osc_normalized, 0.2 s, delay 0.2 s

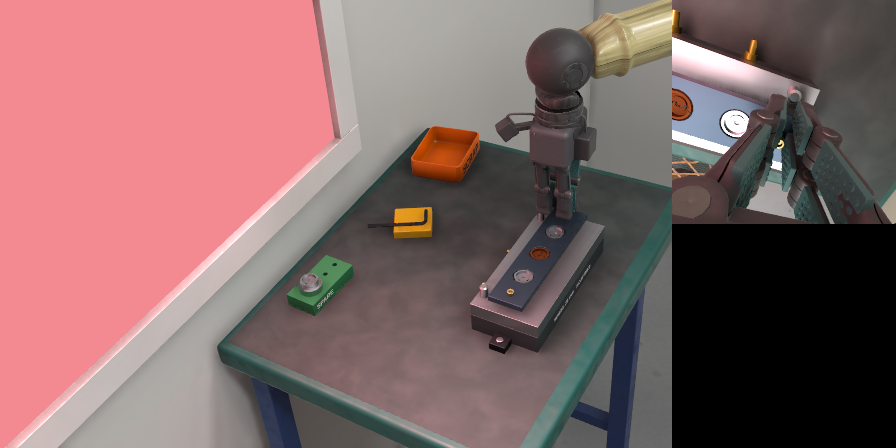R 733 -87 891, 0 0 -100, 25 -97 0, 9. Camera 119 808 1746, 61 -48 -62, -69 -71 -13

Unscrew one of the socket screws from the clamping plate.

[0.001, 0.002, 0.011, 0.000, -0.002, 0.015, 1.00]
